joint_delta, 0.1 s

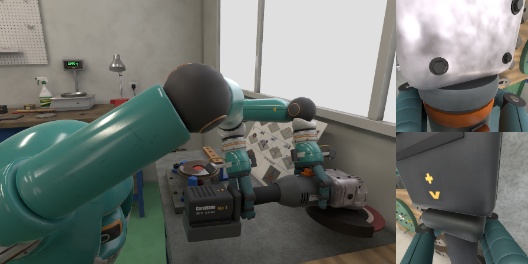R joints 153 24 -101 89 -68 93 160, 455 38 117, 20 -40 -90, -27 86 -44, 0, tips 0 -9 143, 12 -5 142, -12 -3 144. L joints 119 61 -71 81 -70 76 -26, 623 98 122, 11 -41 -91, 27 -86 42, 48, tips 0 33 144, 12 -34 146, -12 -31 147. Torso joints 338. Base. Camera 413 -489 455, -13 96 -26, 99 13 -1

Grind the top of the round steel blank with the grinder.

R481475492457482490489500t500518491i500489493m500485492 L489495499475495500472485t500479495i500509499m500531491 B500500500
